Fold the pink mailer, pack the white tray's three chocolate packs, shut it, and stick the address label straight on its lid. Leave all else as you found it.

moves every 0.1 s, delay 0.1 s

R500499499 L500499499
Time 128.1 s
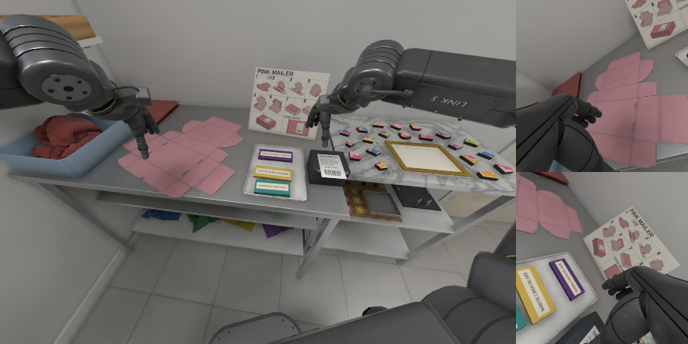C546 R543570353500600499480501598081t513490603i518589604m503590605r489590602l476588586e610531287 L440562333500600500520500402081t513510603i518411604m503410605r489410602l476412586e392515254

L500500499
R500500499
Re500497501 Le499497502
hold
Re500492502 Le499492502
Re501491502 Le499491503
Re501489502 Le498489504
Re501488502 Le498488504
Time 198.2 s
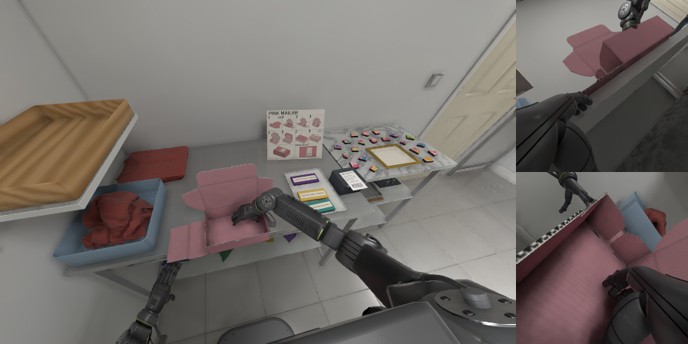C545 R490671342498599514400499493081t512491603i520593601m503587604r489586602l476584588e567618291 L424694298522565573481576438081t513531589i517390590m503389591r489389588l474394569e436632210

Rt502507503i498501500 L498468508501505500500t500497503i500504502m500502501e488494483
Rt501512503i498497501 L497460504502512499500t500493505i500505503m500503501r500506505l502505506e477491482
Rt501517504i498495502m500494502 L500456506503516499500t500486509i500508505m500505502e471490486
L503456508503517499500t500479511i500511506m500506503
Rt501518503i500496501 L507461509501515499500t500480509i500511505m500505502r500503502
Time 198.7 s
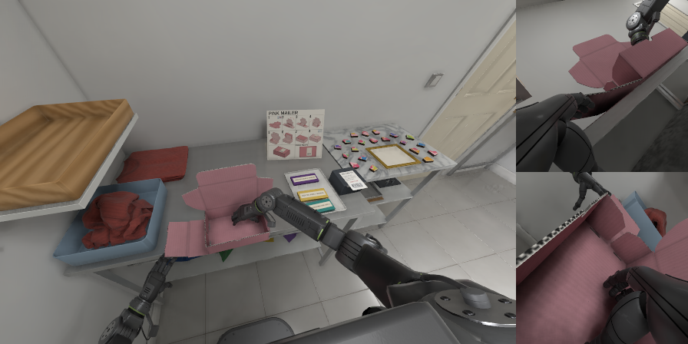C545 R490671343498599514400499493081t511494604i517589603m502588604r489586602l476584588e567618291 L424679301533563570473578443081t513517598i517399596m503396594r489395593l476400575e428629204

L507466509500512500500t501483506i500509504m500504502r500503502l500502502
Ri500498500 L508470509499510500500t501487503i500507503m500504502r500503502l500503502
Rt502514502i500498501 L508473509498509501500t500494501i500503502m500502502r500504503l500503503
Rt502510502i500500501m501495501 L509475510498509501500t500494501i500504503m500503503r500504503l500504503
Rt502507502i500501500 L510476511498508501500t500492501i500506503m500504503r500505503l500504504
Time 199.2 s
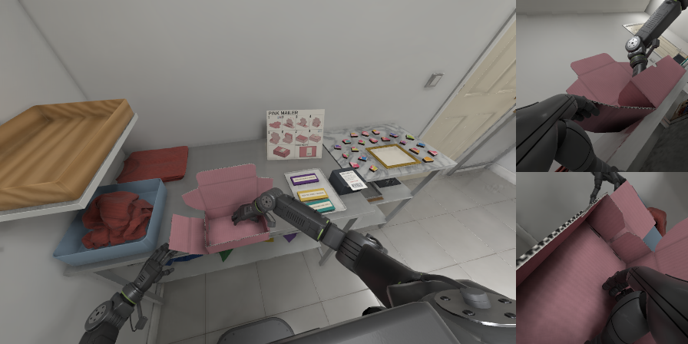C545 R490671343498599514400499493081t511494604i518588604m502588604r489586602l476584588e567618291 L428666304542564564464576446079t513498605i517409601m503403598r489400597l476403579e420625203

Rt502505501i500502499m501496501 L512478513498508502500t501490501i500508503m500505503r500505503l500505504
Rt502504501i500503499 L515479514498507502500t500489500i500508503m500506503r500506503l500505504e482492506
Rt502503501m501497501 L515480515498507502500t500485500i500513505m500511505r500509504l500508505
Rt502506502i500501500 L516480514497506502500t500492500i500509504r500510503l501508505
Rt502511503i500497501m501496502 L518482515497506502500t500486498i500516501m500517502r500512502l501509505
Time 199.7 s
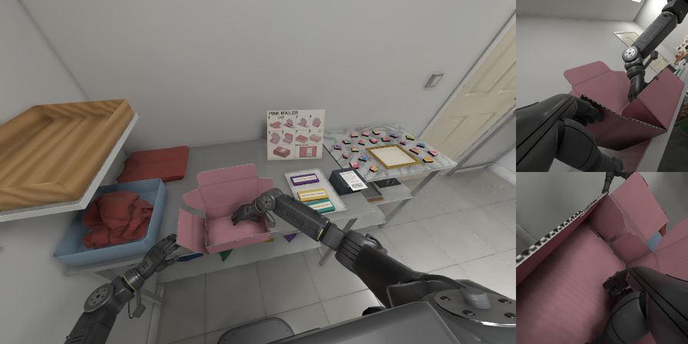C545 R490672342498599514400499493081t511492604i517591603m503587604r489586602l477584588e567618291 L433658308547567557457574448048t514481606i517424607m503416605r489412602l476413586e413623205

Rt502517503i500495502m501495502 L519484516498506502500t501487496i500515498r500512500l501509505
Rt502518503i500495501m501494502 L520487518498506501500t501487495i500513497m500511499l500507503
L520488519498506501500t499524500i500490499m501498500
Ri500496501 L521489519498506501500m501494501
L519490517499506502500i501486500
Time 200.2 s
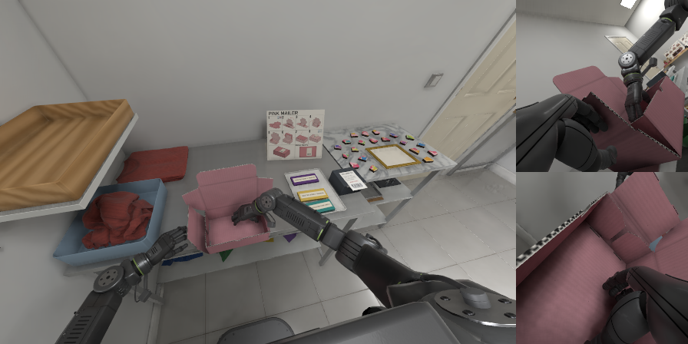C545 R490672343498599514400499493081t511494604i517588603m503588604r489586602l477584588e567618291 L441652315550570551451571450046t513487605i517431606m504426605r489423602l478425592e409622212

L514493512499504501500i501491499m500498500
hold
Li500495499
Li500497500
hold
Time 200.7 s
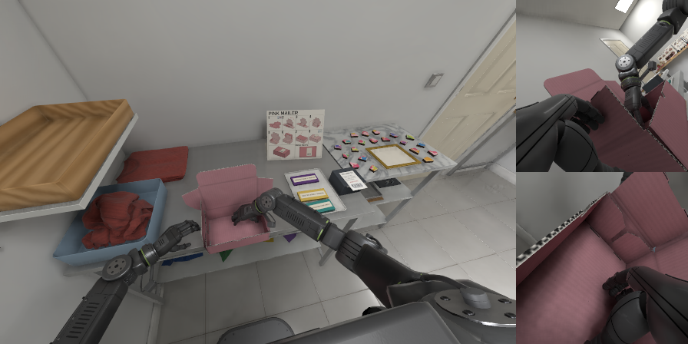C545 R490671343498599514400499493081t511494604i517588604m503588604r489586602l477584588e567618291 L445650317551571549449570451061t513497604i518422605m504424605r489423602l478425592e408622215

hold
Li501500500
L500501502
L501502504i500501500
Li500501500
L501502504i500501500
Li500501500
hold
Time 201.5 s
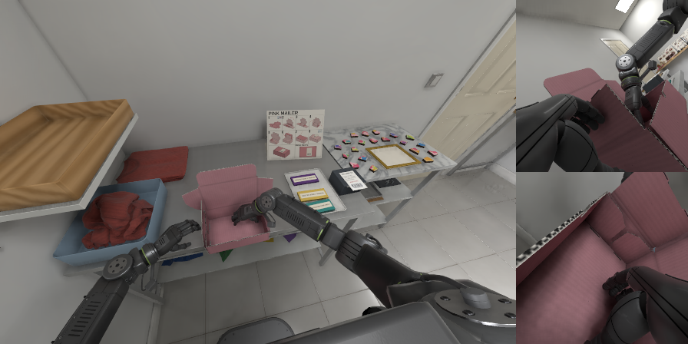C545 R490671343498599514400499493081t511494604i517588604m503588604r489586602l477584588e567618291 L445651318551571549449571451061t513497604i518423605m504424605r489423602l477425592e408622216

hold
L503507507499505502500t500499500i500502500m500501500r500502500l499499500
L507512513499510503500
L513513518499513506500
L517510519500513508500l500499500
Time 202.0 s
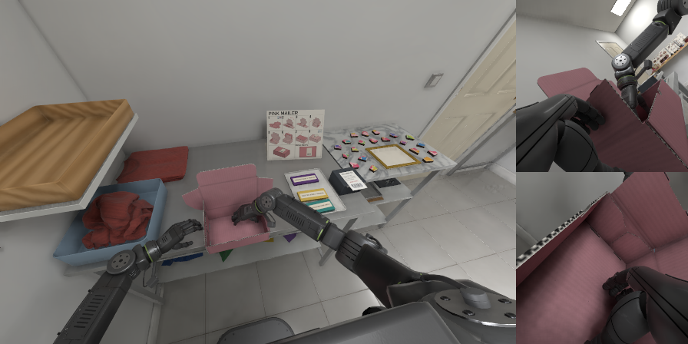C545 R490671343498599514400499493081t511494604i517588604m503588604r489586602l476584588e567618291 L447653321553572544443569455058t513496604i517427605m504425605r489425602l477424591e408623222

L519511518502512509500
L518515518503511509500t500498500i500500501m500502500r500502500l500501500
L517517518503509511500e503500528
L516517517502508514500t500496500i500503500m500503500r500503500l500502500
L515515516501506518500t500495500i500502500m500501500r500505500l500503500
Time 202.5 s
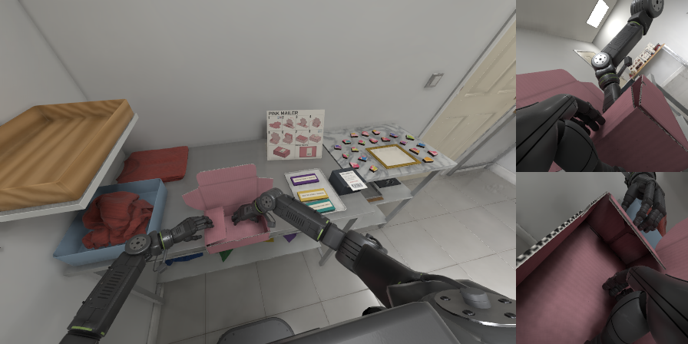C545 R490671342498599514400499493081t511494604i517588604m503588604r489586602l476584588e567618291 L453659327549578539428562467055t513494604i518427606m504427605r489427602l477428592e409623234

L514514515499506521500t500491500i500504500m500501500l499502499
L510513514499505523500t500491500i500505500m500502500l499501499
L506511512498505523500m500503500r500503500l499502499
L503511512498504522500
L502512511497504520500t500491500i500503500
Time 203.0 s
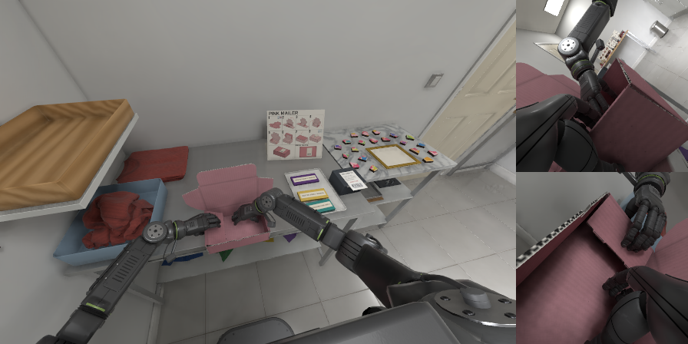C545 R490671343498599514400499493081t511494604i517588604m503587604r489586602l477584588e567618291 L456664332526590535411537473049t513491604i518430605m504430605r490433602l477432592e407619243

L500511510497503517500i500502500
L499511508497503515500
L499510506497502513500t499491499i500503500
L499509505496502512500t499489499i500506500m500503500r500502500l500502500
L499507504496502511500t500489499i500508500m500504500r500503500
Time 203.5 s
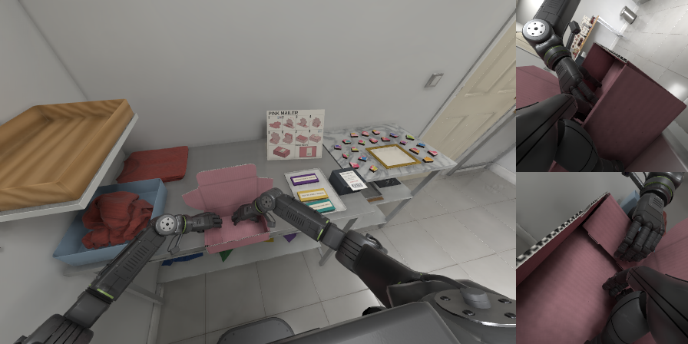C545 R490671343498599514400499493081t511494604i517588604m503588604r489586602l476584588e567618291 L455668334508595531404516475044t513487604i518431605m504431605r490434602l477433592e406617249

L498506503496501510500t500488498i500508499m500504499r500503500l500503500
L498505502497500509500t500486497i500507499m500504499r500504500l500503500
L498505502497500508500t500485497i500507499m500504499l500503500
L498504502497500508500t500486498i500507500m500504500r500503500l500503500
L498504502497500508500t500486497i500507499m500504500r500503500
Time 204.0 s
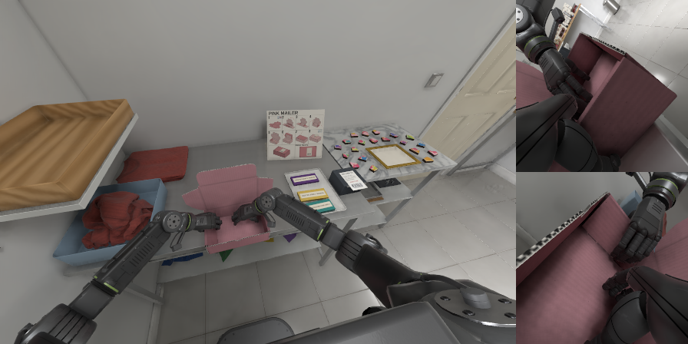C545 R490671343498599514400499493081t511494604i517588604m503588604r489586602l477584588e567618291 L453669334495596527403502476029t514479603i518439605m504437604r490439602l477437592e407616252

L499504502497500509500t500485497i499508499m500504500r500503500l500503500
L499505502497500509500t500484496i499509498m500504499r500503500l500503500
Lt500484495i499511498m500504499
Lt500483495i500512498m500505499r500503500l500502500
Lt500482494i500513497m500506499r500503499
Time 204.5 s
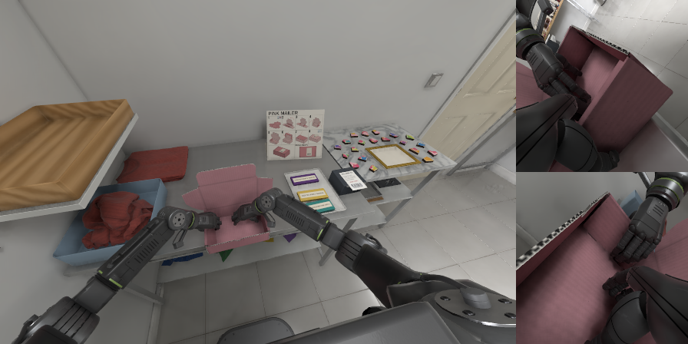C545 R490671343498599514400499493081t511494605i517588604m502588604r489586602l477584588e566618291 L453669335487596524403492476026t514477603i517438605m504439604r489441602l477441592e407615255

Lt500481494i500514497
L498504502499499499500
L498504502500499498500t500479493i500515497m500507499
L497504502501499496500t500478492
L498503501502499495500
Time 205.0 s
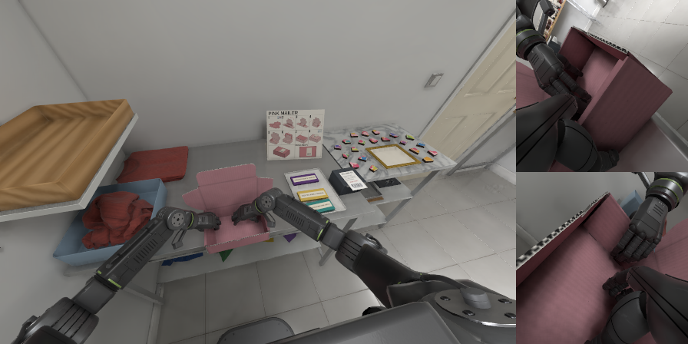C545 R490671343498599514400499493081t511494605i517588604m502588604r489586602l476584588e566618291 L452669335489596525403495476023t514476603i518440605m504441604r489442601l477442592e407615254

L498503501502500494500t500477491i499514496m500506498r500503500
L498503502502500494500t500474490i499517496m500508498l500502500
L498503502
L499502502501499497500r501504499l500502500
hold
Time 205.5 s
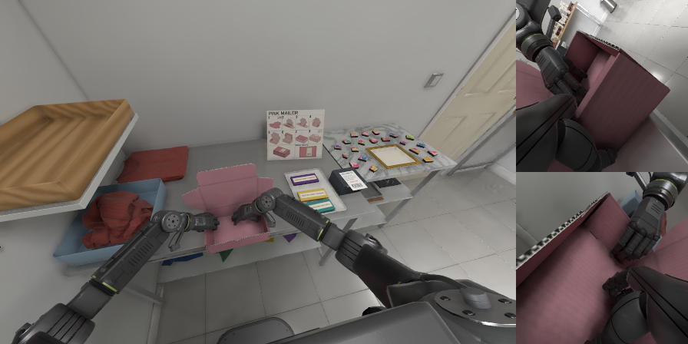C545 R490671343498599514400499493081t511494604i517588604m502588604r489586602l477584588e567618291 L452670334495596527403502476015t513472603i518445605m503445604r490445602l477443592e406615252

Lm500505498r500504499
Lt501479491i500511496
hold
L503502503500500500500
L504502503498500505500i499509497
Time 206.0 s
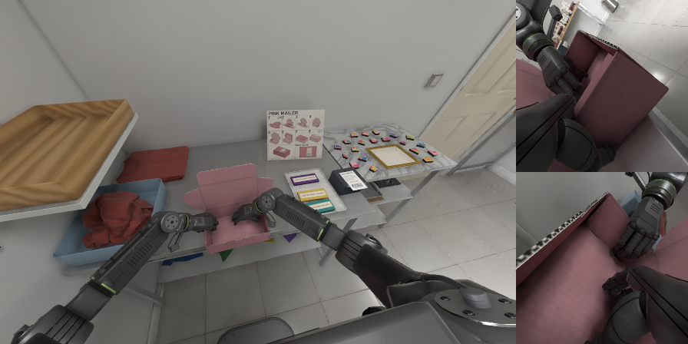C545 R490671343498599514400499493081t511494604i517588604m503588604r489586602l476584588e567618291 L451670334495596528403502476011t513471602i518448604m503447603r489447601l477444592e406615251

L506503503495500510500r501503500
L506503503495500511500
Rt502514503i500498501 L505503503
Rt502510502i501500500m501495501 L503503503499500501500
Rt502507502i500501500m501496502 L502502503501500497500t501478490m500501500r499500500
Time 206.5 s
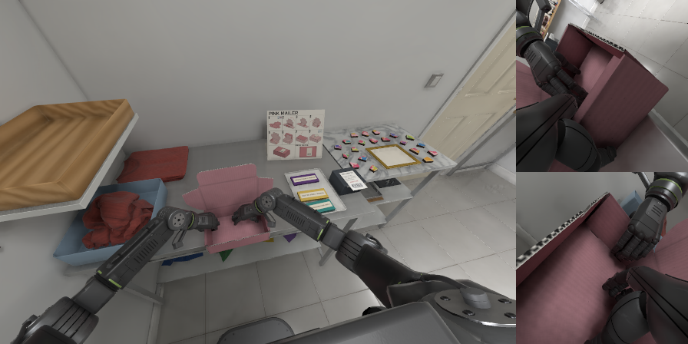C545 R490671343498599514400499493081t511494605i517588604m502587604r489586602l476584588e567618291 L452670334485596524403491476011t513472603i518448604m503448603r490449601l477444592e407615255

Rt502505501i501502499m501497501 L502502502502500494500
L502502502502500493500
Rt502511502i500499500m501496501 L502502502502500493500
Rt502516503i500496501m501495502 L501501502502500493500t501479491r501502499
Rt502516503 L502501502502500494500
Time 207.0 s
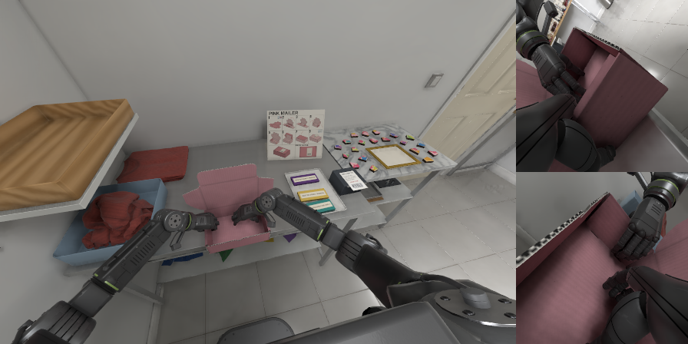C545 R490671343498599514400499493081t510493604i517589603m502586604r489586602l477584588e567618291 L452670334493596526403499476010t513471602i518448604m503447603r489448602l477444592e406615252

Rt502515503i500497501 L502501502
Rt502516503i500497501 Lm500502499r500503499
Lt500480492
Lt500481492
hold
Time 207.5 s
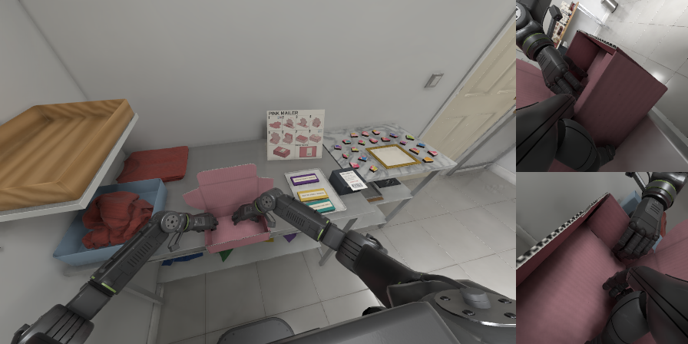C545 R490671343498599514400499493081t510494604i517588604m502587604r489586602l477584588e567618291 L451670334496596527403502476009t513470602i518449604m503447603r490448601l477444592e406615252

hold
L502501502501500497500
L501501501501500494500
L500500501502500492500
L500500501502500491500t501478491i499511497m501506499r500504499l500504500
L499499501502500491500t501479491
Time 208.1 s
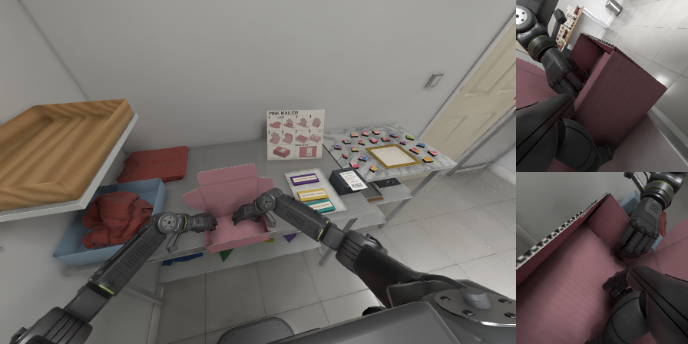C545 R490671343498599514400499493081t510494604i517588604m502587604r489586602l477584588e567618291 L451670334502596529403509476007t512468602i517450604m504448603r490448601l477445592e406616250

L499499501502500492500r500504498l500504500
L499500502502500494500r501505498
Lt502477490i500509497m499504499r500502500l500503499
Lr500501500
Lt502476489r500502500
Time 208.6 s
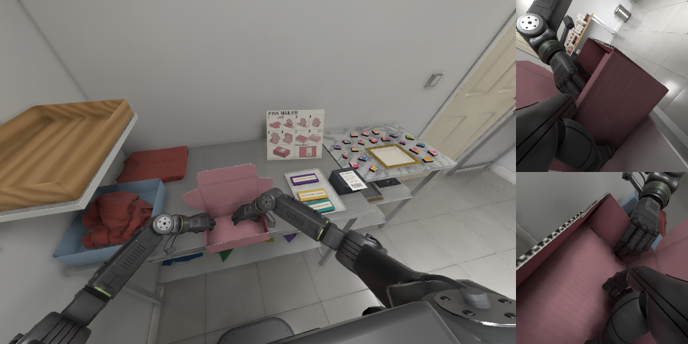C545 R490671343498599514400499493081t510494605i517588604m502587604r489586602l477584588e566618291 L451669334507595530404515476005t513468603i517452604m503451604r489449602l477448592e405616249

Lr500503499
L500501502m501505498
L500501502503500500500t501481492i500507497m501504498
L501502502507499504500t500484494i500505498m500503499
L502502502511499507500t500486495i500504499m500502499r500502499l500502500
L502502502514499510500t499487496i500503499
L502503502515499511500t498488496i500502499
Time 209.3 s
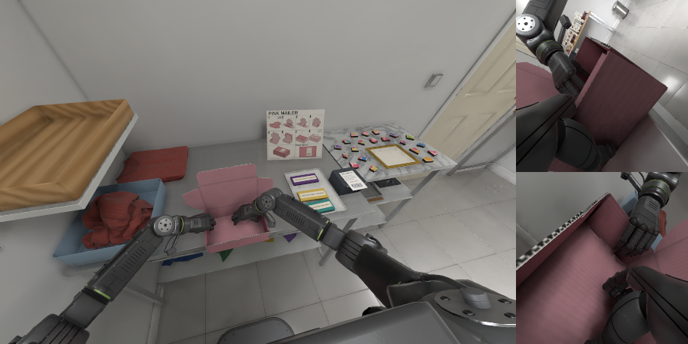C545 R490671343498599514400499493081t510494605i517588604m502587604r489586602l477584588e566618291 L451669334503594535404512476005t513469603i517452604m503451604r489450602l477448592e405616248

L502503502515499511500t498489496
L502505502513499508500
L502510502510500503500t497489496
L501514501507500499500i500502500r501501500l500502500
L501517501t500488495i500503499m499500500r501500500
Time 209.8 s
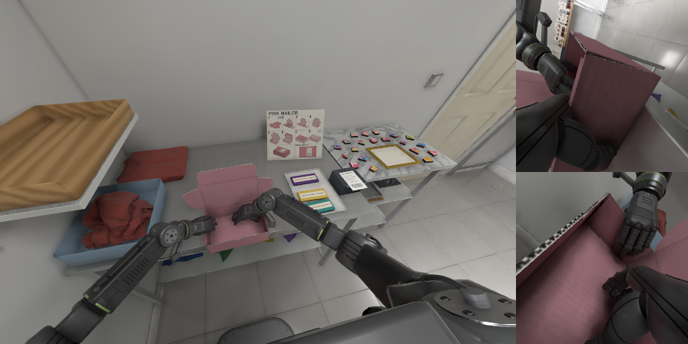C545 R490671343498599515400499494081t510494605i517588604m502587604r489586602l476584588e566618291 L451669335492586550403505476006t514470604i517452604m504451604r489450601l477450592e405618243

L500518501
L500518501m500499500
hold
hold
L501515501503502503500
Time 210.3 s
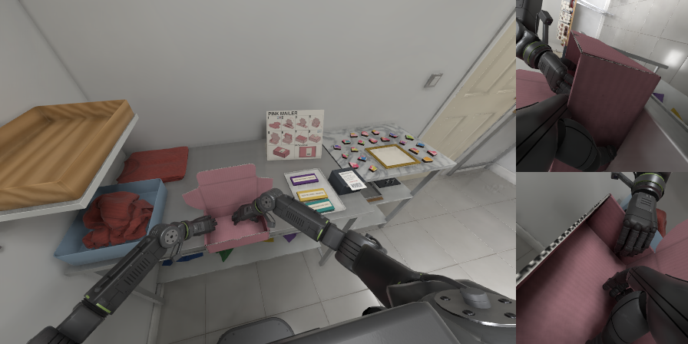C545 R489672343498599515400499494080t509495605i517588604m501588604r489586602l476584588e566618292 L451670336492586550403506475007t514471603i517453604m504450604r490450601l476451592e404618244

L501509501502502509500
L501506501501502511500
L501505502
Lt501488496
Rt503509502i501500500m502495501 Ll500499500
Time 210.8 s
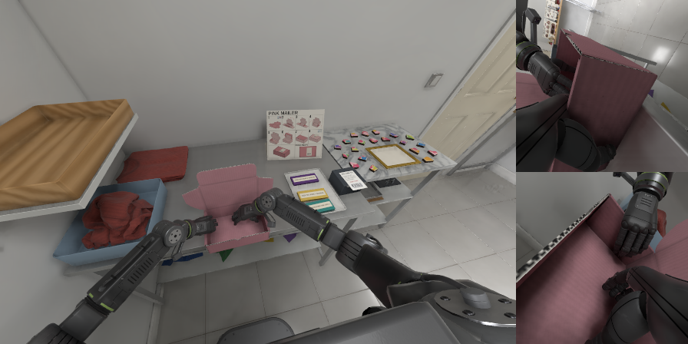C545 R490671343498599514400499493080t510495605i517588604m502587604r489586602l477584588e567618291 L451669335485586549403496476006t514470603i517452604m504450604r490450601l477451592e405618245

Rt503506502i500501500m502496501
Rt503504501i500502499
R501508500i500503499m502497501 Lt500485495i500505498m500501500
R502494500499503500500t502502501i500502500m502498501l500502499 L501505501t501477489i500510496m500504498r500501500l500501499
R502477500499505500500t502499500i500500501m502500501r501502500 L501504501t502474487i500511495
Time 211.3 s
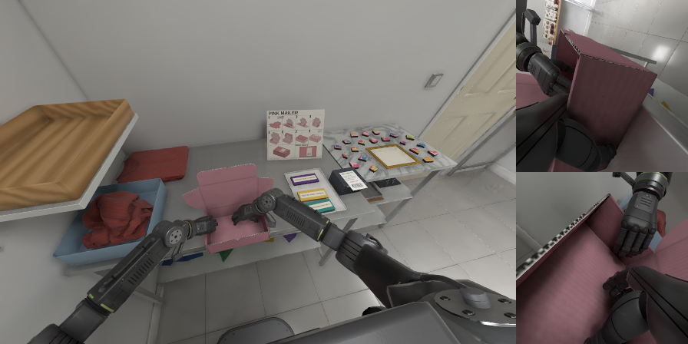C545 R490671342498599514400499494081t510494604i517590603m502587604r489586602l477584588e567618291 L451669335485585550403496477005t514469603i517452604m504451604r490451601l477451592e406618244

R504460498500507502500t502497500i500498502m501501501l500503498 Lt502474487i499512495m500505498l500502500
R506450496500508503500t501496499r500502500l500502499 Lr500502499l500501500
R508448492500508503500 Lr500503499l501501500
R512452490500509503500t500503500i500498500m500497500r500497500l500497502 L500503500l501502500
R519465493500513503500t500504500i500496500m500495500r500495500 L496503507
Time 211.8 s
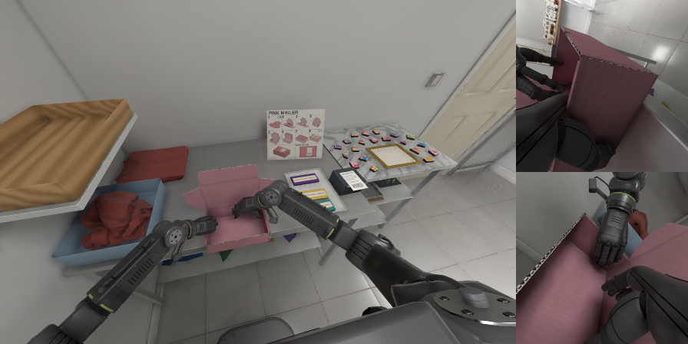C546 R492653340496599514400496505081t512492604i517586605m503587605r489588602l477586587e575616289 L451669335485586550403496477004t514468603i516452604m503451604r490451601l477451592e405618243

R527481498499518503500t500506500m500495500r500495500 L491503515502501500500
R533493502499521503500t500504500i501500499m500495500r500495500l500498501 L486503522
R535499504499522503500 L484503525502502500500
R535500504499523502500 L484503526t501475487i501513494l500500499
R535501503499523502500t500502500i500506498 L484503525501502500500
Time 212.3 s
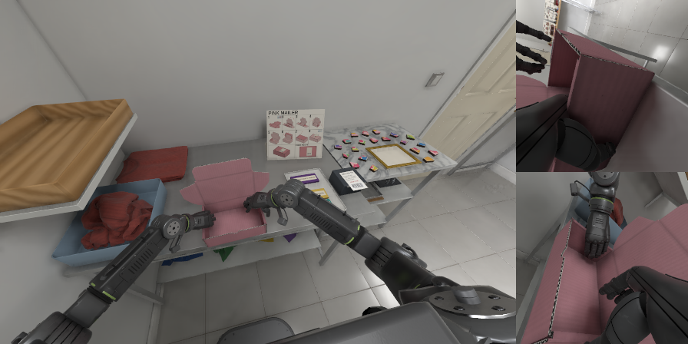C546 R504649340496599514406492532069t512498604i518580607m503580605r490581602l477582589e585616282 L447669342486585550402496479004t514468603i517451604m503451604r490451601l477453592e406616249

R535501503499523502500t500507501i500504499m500499500 L489503518
R535501504499523502500t500500501i500505498m501500500
R534502504499523502500t500498500i500502499m501500500
R533503503499523502500i500501499m500501500 L498503500
R531506503499523502500i500501499m499500500
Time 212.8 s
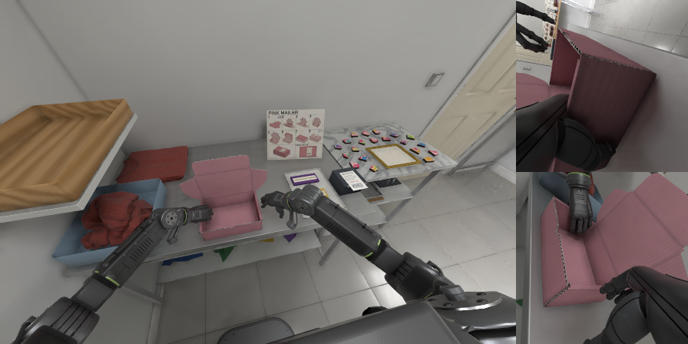C546 R518649342497599514421490561068t512499605i517580607m504580605r490581602l477582589e592617272 L444669347486585550402496480004t514468603i518451604m503451604r490451601l477452591e407615253

R529509504499523503500i500503499
R527512504499523503500
R525514504499523502500t500503500i500507498m500499500
R525514503499523502500t501510501i500503499m500497500
R525515503499523502500t501517501i500499500m500496500 Lt500476488
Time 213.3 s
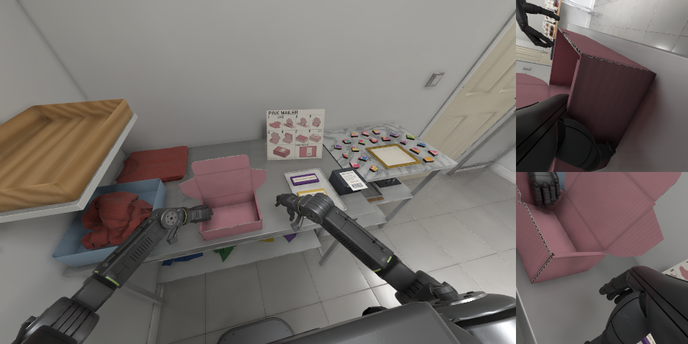C546 R530654343497599513445488583066t513502605i517581607m503579605r490581602l477582589e593619263 L444669347486585550402496480004t514468603i518451604m503451604r490451601l477452591e407615254

R525515503500523502500t500497500i500501499m500501500
R525515503500523502500i501505498
R524516503499523501500i501506498
R523515503499522501500t500495499i501505498
R516511502499516501500i500504498
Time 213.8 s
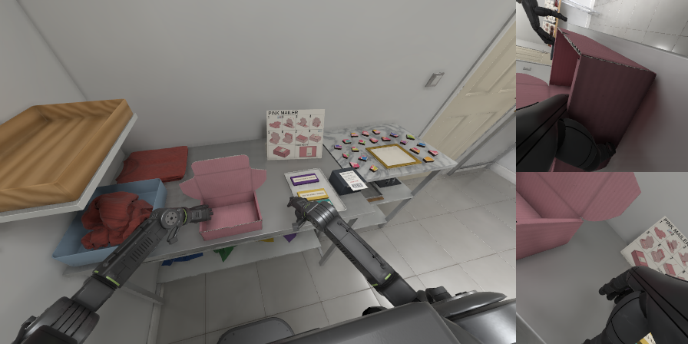C546 R540660345498599512475488596068t512499605i518579607m503580605r490581602l477582589e589624255 L444669347486585550402496480004t514468603i518451604m503451604r490451601l477452591e407615254

R509506501i500504498
R502502500500504500500i500504498
Ri500504498
Ri500504498
Ri500504498
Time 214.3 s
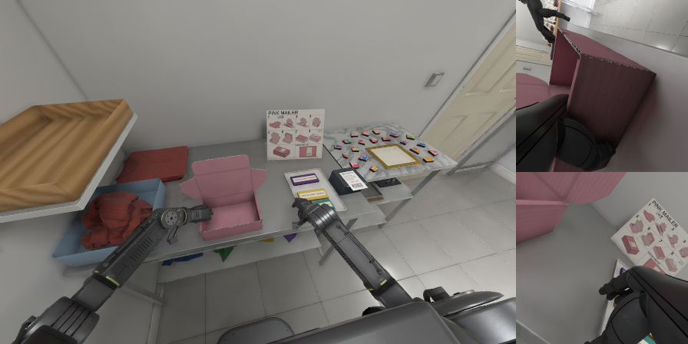C546 R543661345499599512483488598069t513498604i517580607m503580605r490581602l477582589e587625254 L444669347486585550402496480004t514468603i518451604m503451604r490451601l477452591e407615254

B502497500
B510489500
B520477500
Ri500503498 B529465500
Ri500503498 B535457500
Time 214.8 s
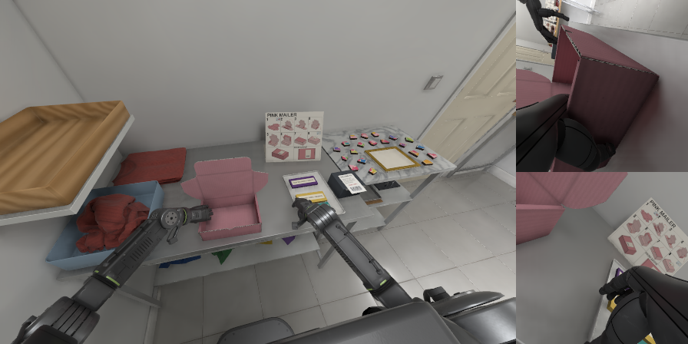C545 R544660346499599513483487598069t513498604i517580607m503580605r490581602l477582589e589625255 L445669348487585551402496480004t514468603i518452604m503451604r490450601l477451591e409615255

Ri500503498 Lt500475488i498513495r500503499l501501500 B538454499
Ri500504498 L502503500501500500500 B537456499
B533461500
R498498497 Lt502474487i500511495 B525470500
B515482500
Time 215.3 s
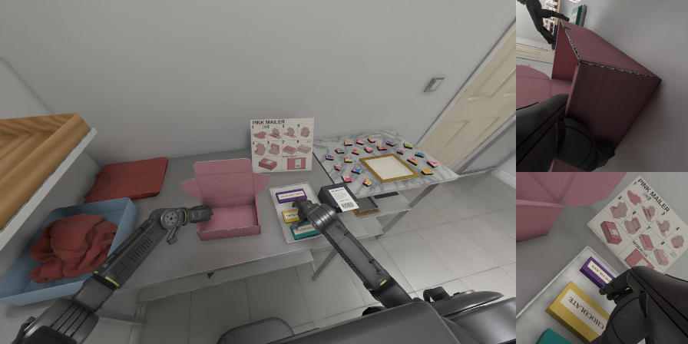C546 R542661344498599512483488598069t513498604i517580607m503580605r490581602l477582589e586625252 L443669346486585551402496480004t512469603i516453604m503451603r490451601l477451592e406614252

Ri501503498
Ri501503498
Ri501503498
Ri500504498
Ri500504498
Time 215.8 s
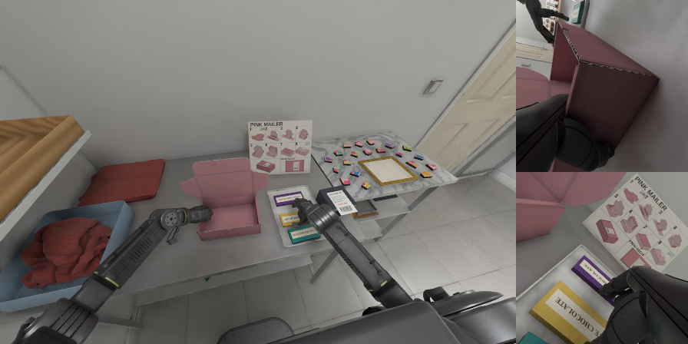C545 R543661345499599512483488598069t513498604i518579607m503580605r490581602l477582589e588625254 L444669347486585551402496480004t512468603i516452604m503451604r490450602l477451592e407615254

Ri500504498
hold
Lt503474487r501504499l499501500
hold
hold
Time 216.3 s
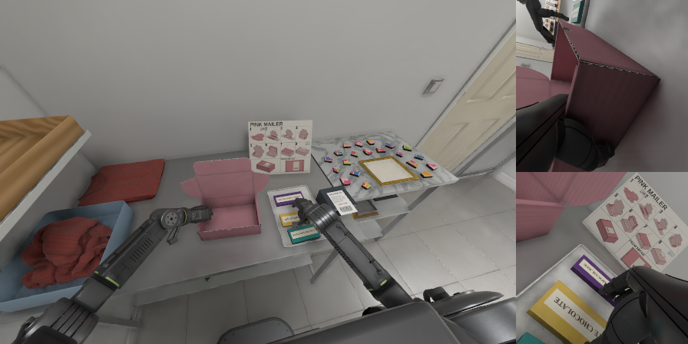C546 R543661345499599512483488598069t513498604i518580607m503580605r490581602l477582589e587625253 L444669347486585551402496480004t512468603i516452604m503451604r490451602l476451592e407615253

R499510505494500498500 L500500500500500500500
R498520510490500496500
R497524511490500497500i500503498
R498521507494500498500i500503498 L500500499
R498516504i500503498
R499512503i500504498
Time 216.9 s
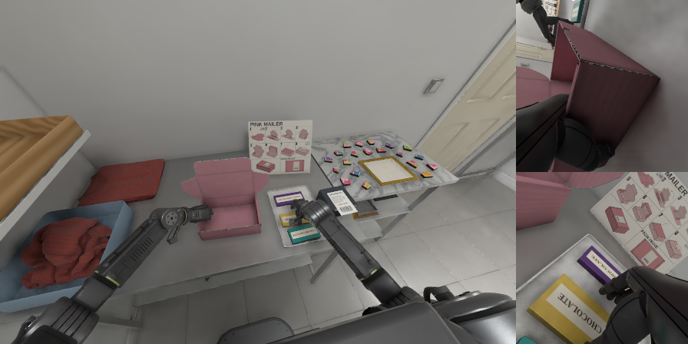C546 R542668348502600502483498599069t513498604i517579607m503580605r490581602l477582589e584626259 L444669347485585551402495480004t512468603i516452604m503451604r490451602l476451592e407614253

R500508502i500504498
R500504502i500504498
Ri500506498
R500502500t500504500i500501498m500498500r500497500l500497501
Rt500510500i500496498m500492500r500492500l500492503
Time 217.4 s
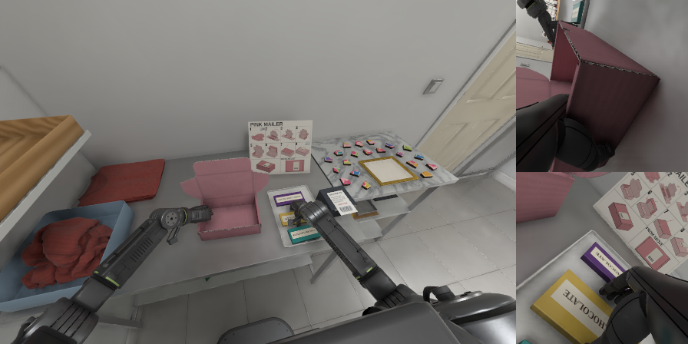C546 R542671349502600502483498599071t512497604i517580607m503580605r490581602l477581589e583626260 L444669347486585551402495480004t512468603i516452604m503451604r490451602l476451592e407615253

Rt500514500m500489500r500489500l500491502
Rt500502500i500491499m500495500r500495500l500492501
Ri501495500m500495500r500495500
Ri501494500
Rt501509501i500498500m500499500
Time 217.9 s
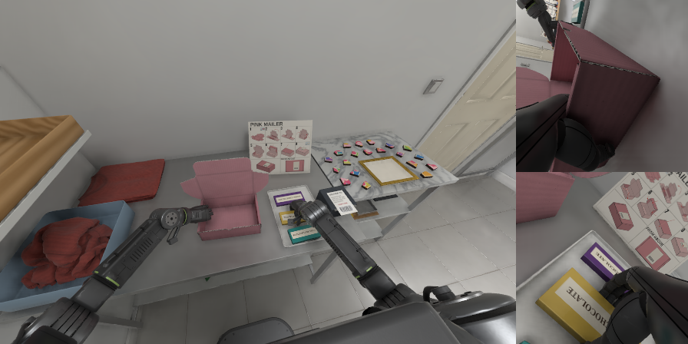C546 R542670349502600502483499599058t512501604i517572605m503571605r490570602l477570592e583626260 L444669347486585551402495480004t512468603i516452604m503451604r490451602l476451592e407615253

Rt501517500i500495500m500498500r500497500l500498500
Rt502525499i500491500m500496500
Rt502526498i500490499m501495499
R501501500501500500500t502525498i500489499m501493499r500496499l500498500
R501490499505500500500 Lt504474487i500511496m501504499r500505498l500502500
R501479499508500501500
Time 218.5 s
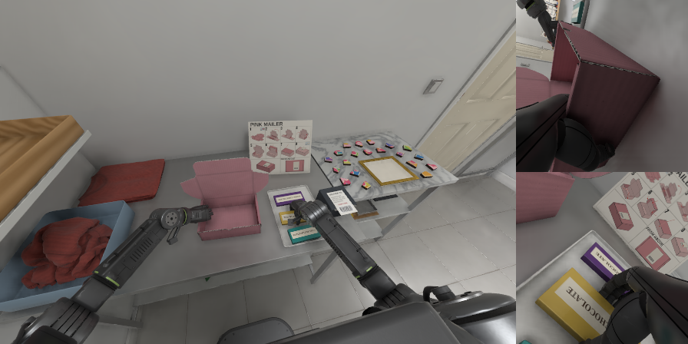C546 R542670349502600502483499599053t512503604i518569605m504569605r489569602l477567591e583626260 L444669347486585551402495480004t512468603i516452604m503451604r490451602l476451592e407615253

R500477499t501525497m500494499
R500484498505500501500
hold
Rt499524497
hold
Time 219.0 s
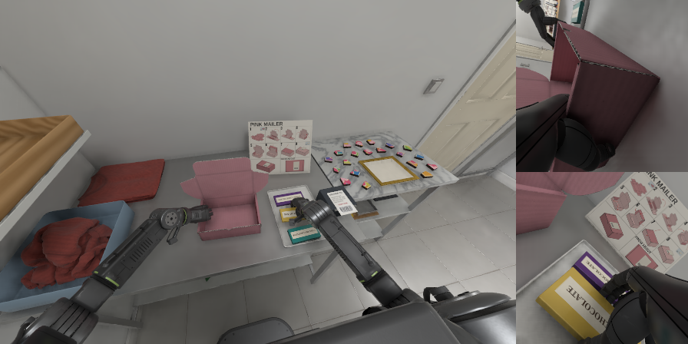C546 R542664349501600509483491598053t513504604i518570605m503570605r489569602l477567591e585626257 L444669347486585551402495480005t513468603i516452604m504451604r490451602l476451592e407615253

hold
hold
hold
R501499498
hold
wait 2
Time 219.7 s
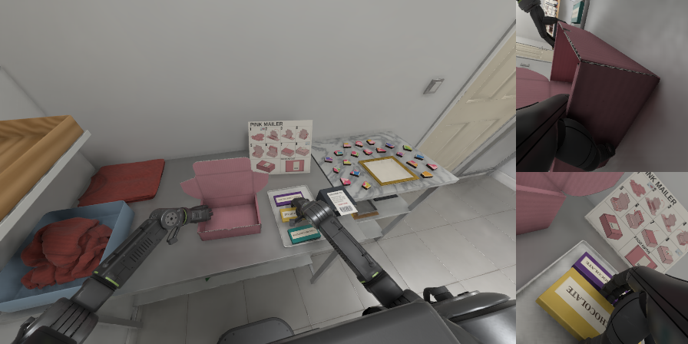C546 R542664348501600509483491598053t513504604i518570605m503570605r489569602l477567591e585626257 L444669347486585551402495480005t513468603i516452604m504451604r490451602l476451592e407615253

hold
R488481495501498499500
R475464490502495499500
R462454487503493499500
R454457486504492499500
R447468488504492500500
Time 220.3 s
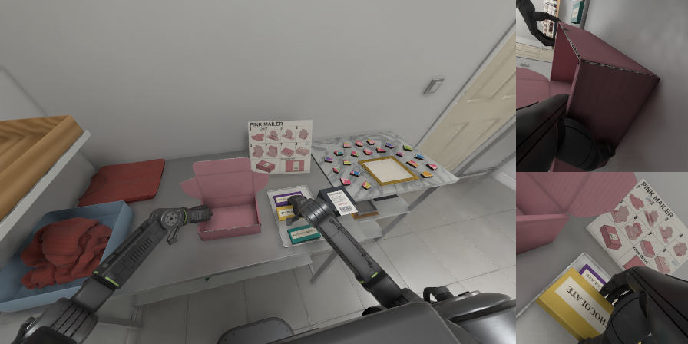C546 R535654346502599512478489597053t513504604i518570605m503570605r489569602l477567591e583626259 L444669347486585551402495480005t513468603i516452604m504451604r490451602l476451592e407615253

R440479490504492500500
R435488492503492500500t498523497m500493499r501496500
R432494493504492499500
R430497493504492499500
R431499493504492500500
